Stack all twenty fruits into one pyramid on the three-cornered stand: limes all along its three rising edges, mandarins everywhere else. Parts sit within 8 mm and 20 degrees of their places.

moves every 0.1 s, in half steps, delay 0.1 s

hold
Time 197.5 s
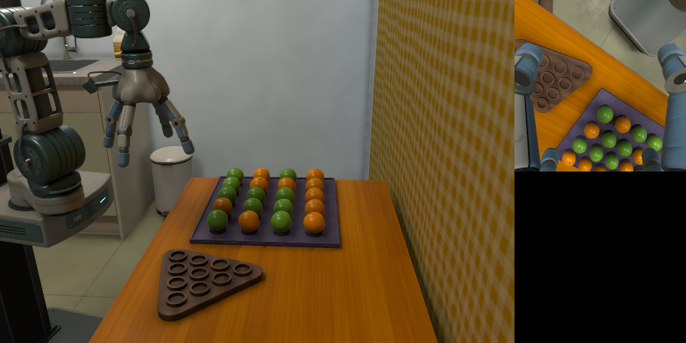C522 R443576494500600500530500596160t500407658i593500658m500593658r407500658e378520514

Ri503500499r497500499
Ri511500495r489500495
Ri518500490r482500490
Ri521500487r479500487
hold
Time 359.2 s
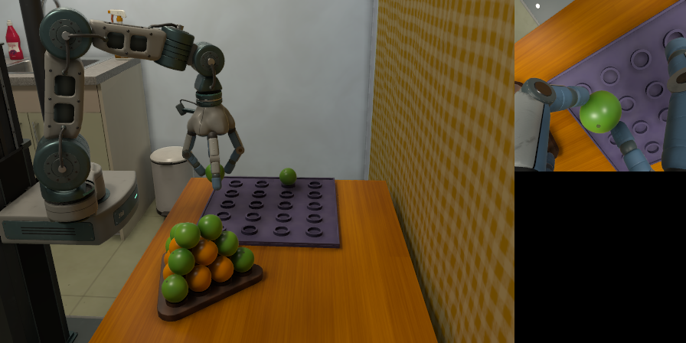C522 R473603522500600501599500517042t500470657i599500655m500531657r401500655e405520503

R484478396499478502500
R482478395498480499500
R484478396498480499500
R484478396497478500500
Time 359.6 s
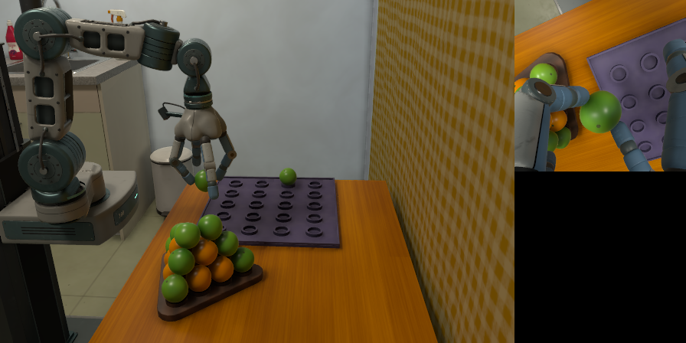C522 R469598500501600501595499532042t500470657i598500655m500531657r402500656e398519499

R484482396499478502500
R484486396499480502500
R485494408497482500500
R489502424498484499500e499508480
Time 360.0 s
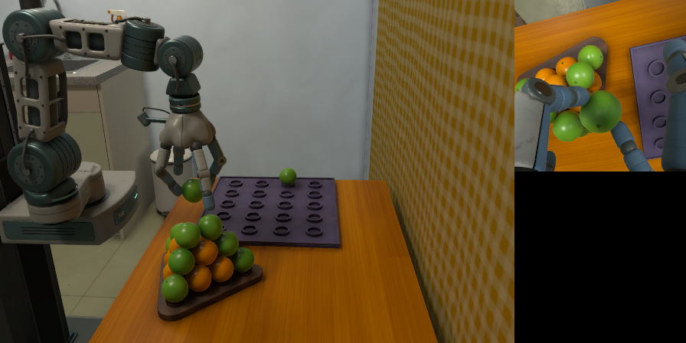C522 R466595478500600500589500546042t500470657i598500656m500531657r402500656e397520496

R492512448498490499500
R495520469499494502500
R499514489
hold
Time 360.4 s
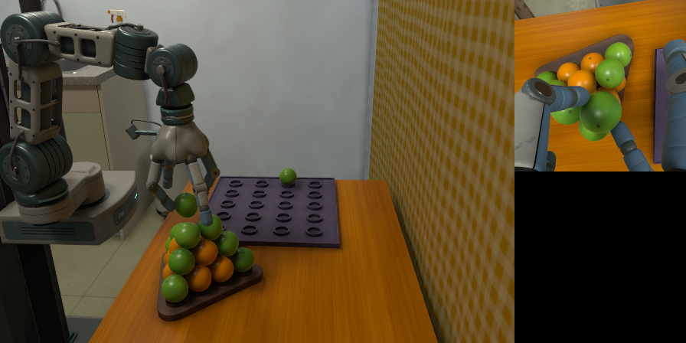C522 R465598470499600500586500552042t500470657i598500656m500531657r402500656e398521493

R500500500498500499500
R502500501
hold
R500506500
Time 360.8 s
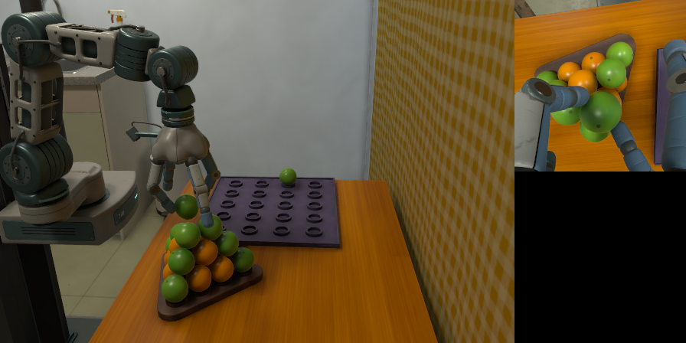C522 R465598470500600500586500552042t500470657i598500656m500531657r402500656e397521493

R500522500
R500532500
R499532502
R500526500
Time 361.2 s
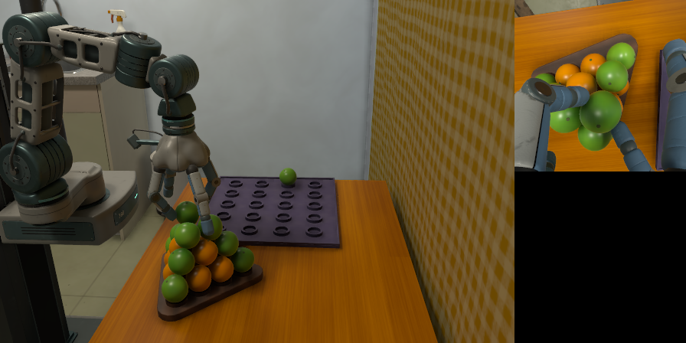C522 R465604470500600500586500552042t500470657i598500656m500531657r402500656e398521493

R500520500
R500512500t500503499m500495498
Rt500501500m500501500
Rt500498500m500502500
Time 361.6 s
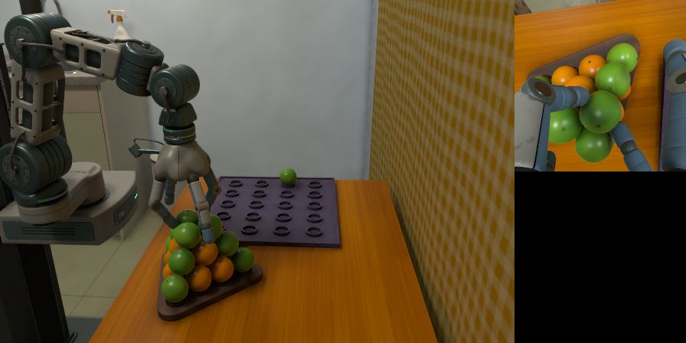C522 R465607470500600500586500552043t500470657i598500656m500532657r402500656e399522493

Rt500495500m500504500
Rt500493500i507500496m500505500r493500496
R500500500t500494500i515500491r485500491
Ri520500487r482500489
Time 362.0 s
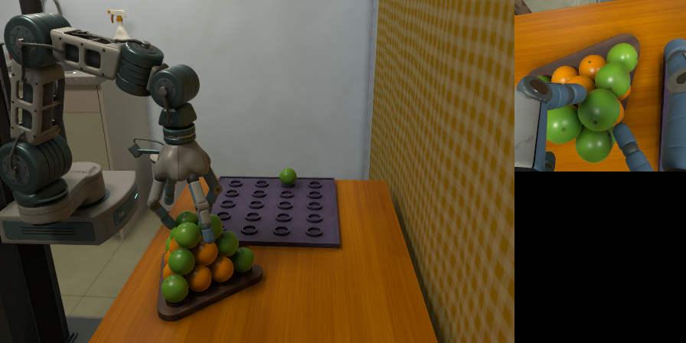C522 R465607470500600500586500552055t500463657i604500653m500537657r396500653e399522493

Ri517500488r486500490
R500492500i511500492r487500490
R500476500i508500494
R506460511r494500495
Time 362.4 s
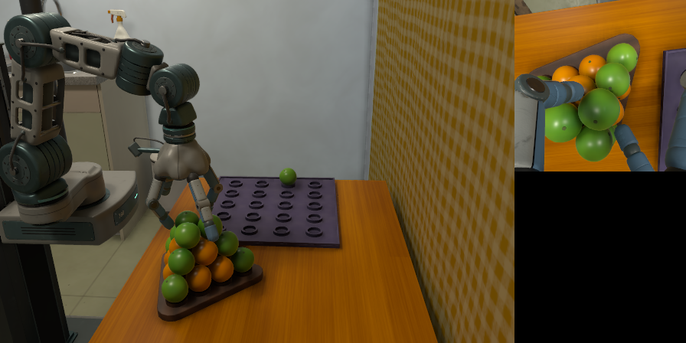C522 R465605470500600500586500552057t500462657i621500641m500538657r379500641e398521493

R515452532r497500497
R530460557i501500499
R543476582500502500500
R549494596
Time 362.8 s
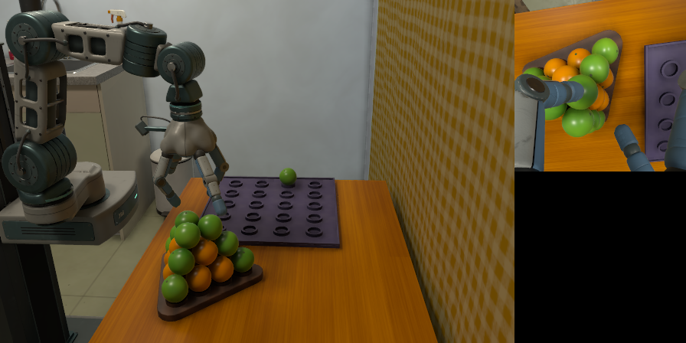C522 R470597481500600499586500551057t500462657i624500638m500538657r376500638e400521496

R553506601
R553514601
R553518601
R551518600
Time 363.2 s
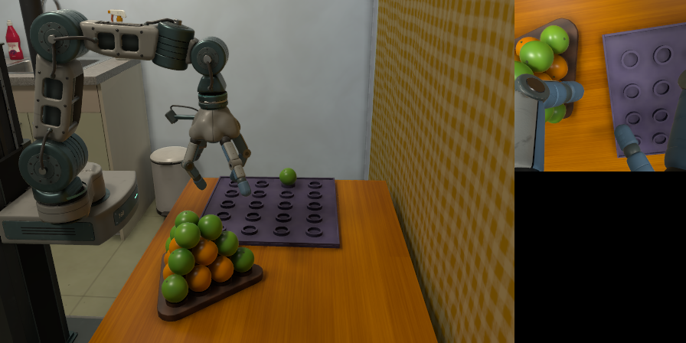C522 R481599503500600499586501551057t500462657i624500638m500538657r376500638e410521501

R553518598
R553520598501502498500e560518531
R551518600
R550518598
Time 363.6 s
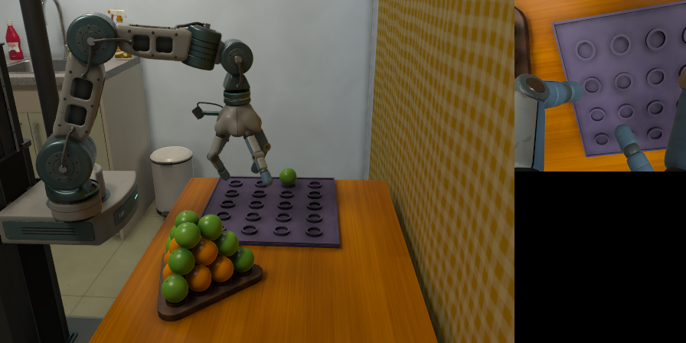C522 R492603524500600499587500549057t500462657i624500638m500538657r376500638e423524508

R554518600
R553518598
R550518598
R551518600
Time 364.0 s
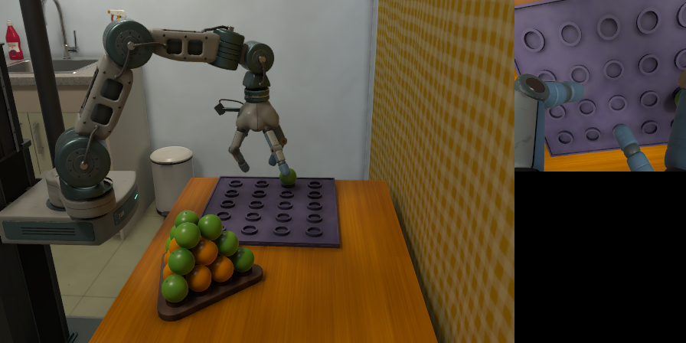C522 R503607545500600499587500549057t500462657i624500638m500538657r376500638e438528519

R553520601501502498500
R553522598
R551524597e563542565
R546526590
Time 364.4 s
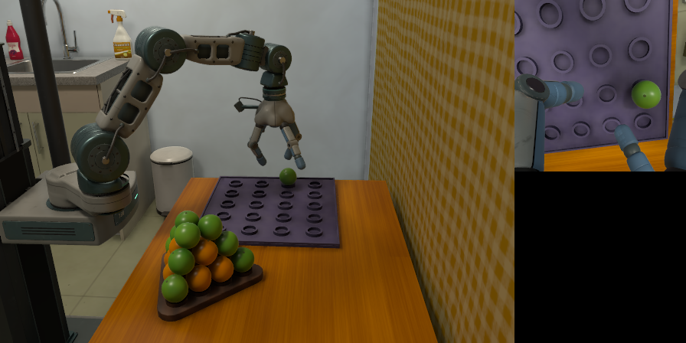C522 R514611566500600500587500549057t500462657i624500638m500538657r376500638e452536532

R540530577
R528532556
R518532534
R508524515
